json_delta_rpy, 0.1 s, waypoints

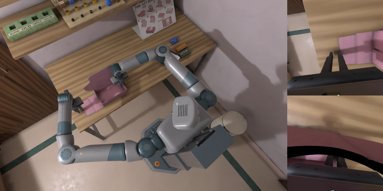R 600 77 23, 0 -6 -100, -5 -100 6, 11. L 618 465 23, 0 0 -100, -4 -100 0, 20. Base. Camera 41 302 1205, 30 -24 -92, -61 -79 1

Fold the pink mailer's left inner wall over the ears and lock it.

{"right": {"position": {"x": 0.3, "y": -1.2, "z": -4.0}, "rotation": {"roll": -1.9, "pitch": 0.4, "yaw": 0.1}, "grip": 0.06}, "left": {"position": {"x": -0.1, "y": 0.1, "z": 0.9}}, "base": {"forward": 0.0, "left": -0.1, "turn_left": 0.0}}
